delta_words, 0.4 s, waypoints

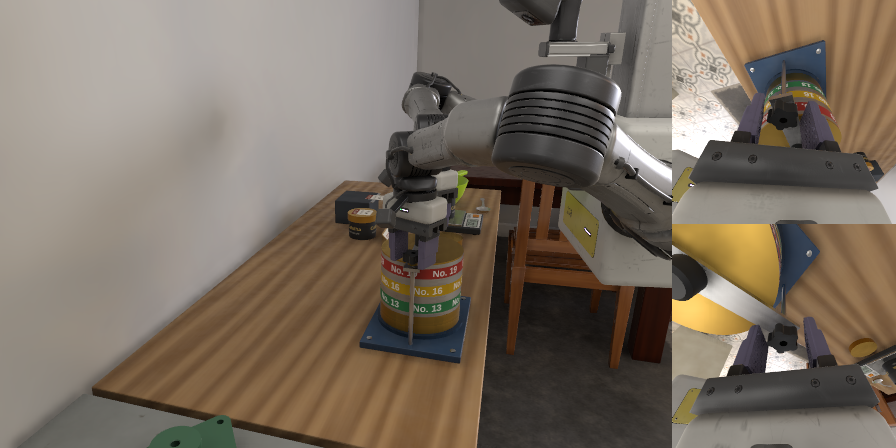R 186 337 1007, 0 100 0, -51 0 86, 46. L 124 338 814, 0 100 0, -72 0 69, 46. Base. Camera 524, -1 33 95, 100 2 0

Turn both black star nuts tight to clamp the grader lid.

R right 0 ccw 34 close 40 L right 0 ccw 33 close 40
